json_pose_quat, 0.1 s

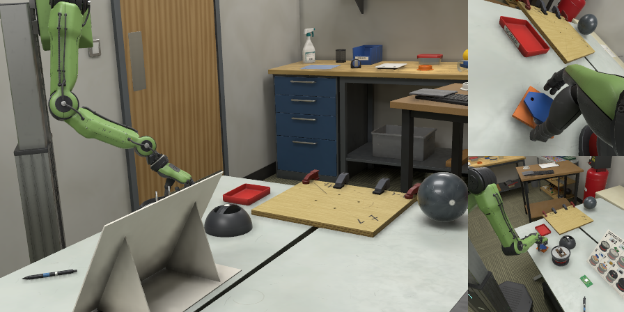R 362 -310 777, 0 1 -100, 95 -32 0, 80, tips 15 -1 124, 24 94 125, 6 94 125, -10 40 66. Base. Camera 133 -2298 1446, 20 95 -25, 97 -22 -5
{"arm": {"position": [0.362, -0.310, 0.777], "rotation": [0.003, -0.813, -0.583, -0.001], "gripper": 0.080, "thumb": [0.015, -0.001, 0.124], "index": [0.024, 0.094, 0.125], "middle": [0.006, 0.094, 0.125], "ring": [-0.010, 0.040, 0.066]}, "base": [0.000, 0.000, 0.000]}

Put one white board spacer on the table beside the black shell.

{"arm": {"position": [0.360, -0.316, 0.799], "rotation": [0.003, -0.818, -0.575, -0.001], "gripper": 0.069, "thumb": [0.015, 0.008, 0.124], "index": [0.024, 0.086, 0.125], "middle": [0.006, 0.086, 0.125]}}
